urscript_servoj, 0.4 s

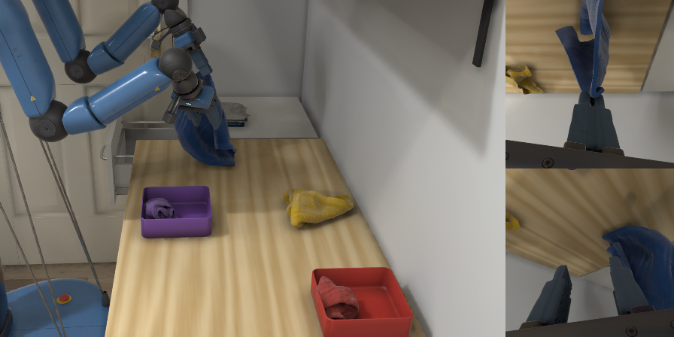R joints 3 10 113 31 -100 -51, 540 -129 1008, 34 49 -80, -85 52 -5, 45. L joints -11 13 122 1 -105 -5, 553 120 1065, 50 -11 -86, 27 96 3, 3. Torso joints 736. Base. Camera 453 -1630 1590, 13 89 -43, 99 -12 3
servoj([0.0584, 0.1673, 1.9698, 0.5407, -1.7403, -0.8948]) # right
rq_move(132) # right
servoj([-0.1929, 0.2349, 2.1332, 0.0126, -1.8337, -0.0843]) # left
rq_move(248) # left
set_torso([0.736])
set_base([0.000, 0.000, 0.0000])

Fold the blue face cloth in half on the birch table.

servoj([0.0251, 0.2445, 1.7561, 0.6534, -1.7513, -1.1335]) # right
rq_move(124) # right
servoj([-0.1882, 0.1982, 2.2016, 0.0140, -1.8664, -0.0862]) # left
rq_move(254) # left
set_base([0.000, 0.000, 0.0005])
